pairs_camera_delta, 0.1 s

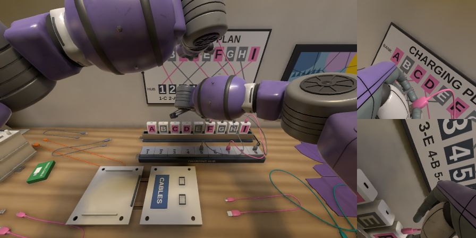R 138 -8 588, 61 62 49, 8 -67 74, 13, tips 15 27 124, 15 66 126, 6 44 75, -10 40 67. L 80 -209 400, 61 -1 79, 74 36 -56, 4, tips 17 -33 106, 18 -59 107, 7 -45 63, -10 -43 56. Base. Head 0 33. Camera 442, 0 -84 -54

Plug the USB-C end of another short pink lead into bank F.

R: position x=-4 y=-6 z=-3 rotation rx=-3.0 ry=+2.1 rz=-7.9 grip=+1 thumb thumb_x=+0 thumb_y=+0 thumb_z=+0 index index_x=+0 index_y=+0 index_z=+0 middle middle_x=+0 middle_y=+0 middle_z=+0 ring ring_x=+0 ring_y=+0 ring_z=+0 | L: position x=+0 y=+0 z=+0 grip=-4 thumb thumb_x=+0 thumb_y=-7 thumb_z=-3 index index_x=+2 index_y=+9 index_z=-6 middle middle_x=+0 middle_y=+0 middle_z=+0 ring ring_x=+0 ring_y=+0 ring_z=+0 | base forward=+0 left=+0 turn_left=+0.0
